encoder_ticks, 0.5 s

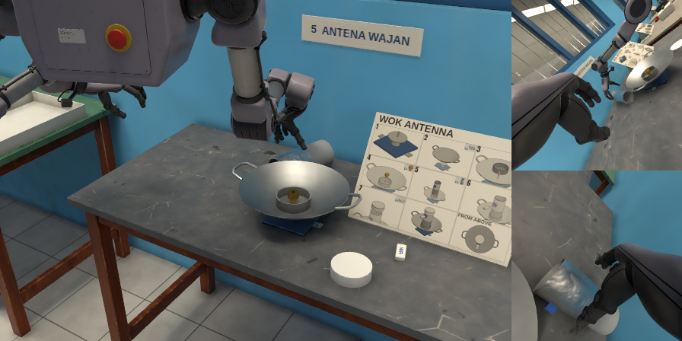R joints 20 -1 72 15 -64 -59, 570 -236 900, 10 -25 -96, 63 76 -13, 96, tips 15 -12 123, 26 104 125, 5 106 126, -16 106 122, -40 102 103. L joints -24 32 134 76 -51 -62, 356 172 1069, 39 -38 -84, -27 82 -50, 49, tips 15 -15 124, 23 -79 125, 5 -79 125, -14 -79 122, -35 -80 109. Torso joints 634. Base. Camera -924 -493 1642, 85 21 -49, 23 -97 -2
2272,2036,2869,2222,1318,1379,96,15,-12,123,26,104,125,5,106,126,-16,106,122,-40,102,103,1778,2411,3570,2915,1465,1343,49,15,-15,124,23,-79,125,5,-79,125,-14,-79,122,-35,-80,109,634,0,0,2048

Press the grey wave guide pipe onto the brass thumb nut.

2324,2058,2657,2276,1468,1314,96,15,-12,123,26,106,125,5,106,126,-16,106,122,-40,102,103,1777,2411,3571,2915,1465,1343,50,15,-14,124,23,-79,125,5,-79,125,-14,-80,122,-35,-80,109,634,0,0,2048
